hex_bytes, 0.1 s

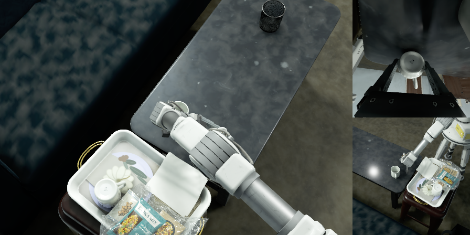R 118 1235 545, 68 73 1, 5 -7 100, 69. Camera 1268, -1 89 45, 100 1 0

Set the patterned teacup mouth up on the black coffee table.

800800800800800800000
